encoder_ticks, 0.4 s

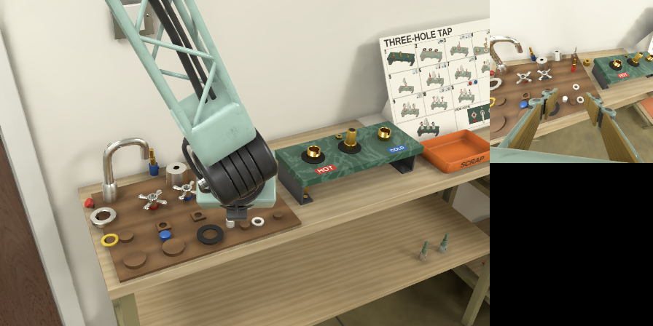R joints 8 54 104 83 41 32, 893 107 114, 29 62 -73, 91 -41 1, 70. Torso joints 212. Camera 588 -576 720, 35 74 -57, 91 -42 1
2136,2662,3229,2990,2519,2409,70,212

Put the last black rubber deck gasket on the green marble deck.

2166,2697,3281,3028,2566,2276,70,212
